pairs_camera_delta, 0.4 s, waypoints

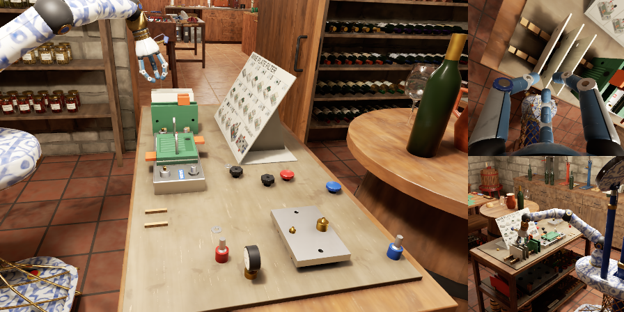R -297 -306 1260, 24 83 50, 22 45 -86, 26, tips 0 -21 147, 18 10 147, -18 10 146. Base. Camera 479, 4 -89 -45

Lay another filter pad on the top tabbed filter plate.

position x=+2 y=+12 z=+19 rotation rx=+0.2 ry=+0.4 rz=-0.4 grip=+1 thumb thumb_x=+0 thumb_y=+0 thumb_z=+0 index index_x=+0 index_y=+0 index_z=+0 middle middle_x=+0 middle_y=+0 middle_z=+0 | base forward=-1 left=+0 turn_left=+0.0
